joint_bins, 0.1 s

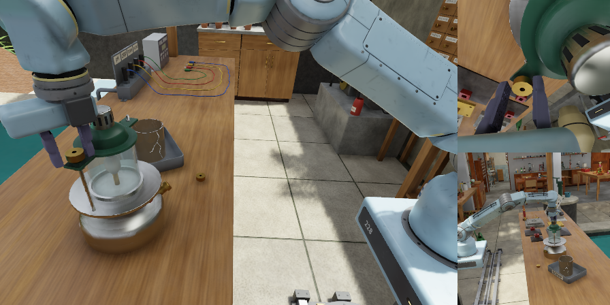R joints 16 57 47 52 -69 99 -149, 724 10 234, 0 0 -100, -68 -73 0, 33. Torso joints 577. Base. Camera 504 343 460, -1 -84 -55, -100 -2 5

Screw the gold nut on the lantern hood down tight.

128 128 128 128 128 128 128 117 128 128 128 128
